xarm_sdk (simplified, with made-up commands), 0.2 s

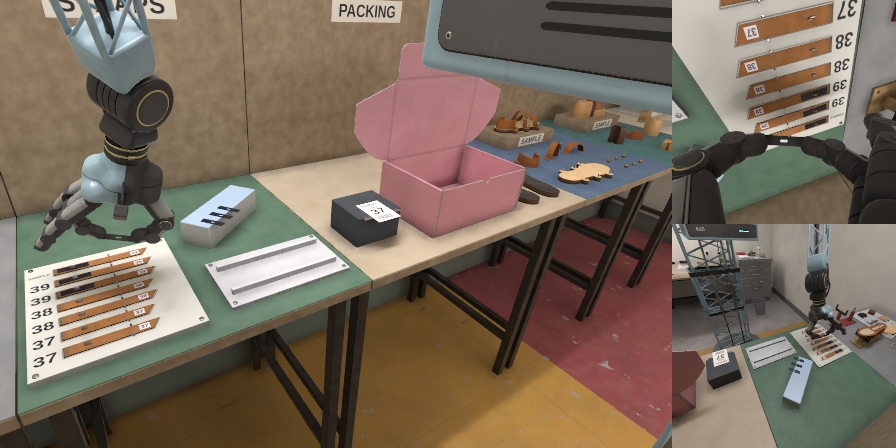R 724 300 99, 32 14 -94, 37 89 26, 38, tips 0 -31 158, 30 106 171, 0 30 160, -30 105 171. Base. Camera 12 442 496, 64 -60 -49, -66 -75 5
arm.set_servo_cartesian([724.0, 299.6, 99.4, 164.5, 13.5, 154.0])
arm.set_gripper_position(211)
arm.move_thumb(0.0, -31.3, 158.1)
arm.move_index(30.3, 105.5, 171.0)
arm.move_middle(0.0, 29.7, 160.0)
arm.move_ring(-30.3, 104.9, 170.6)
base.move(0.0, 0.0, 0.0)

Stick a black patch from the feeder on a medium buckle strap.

arm.set_servo_cartesian([713.5, 334.9, 86.9, 168.5, 10.8, 159.9])
arm.set_gripper_position(128)
arm.move_thumb(0.0, -29.0, 157.5)
arm.move_index(30.3, 104.8, 171.2)
arm.move_middle(0.0, 25.7, 158.8)
arm.move_ring(-30.3, 105.0, 170.5)
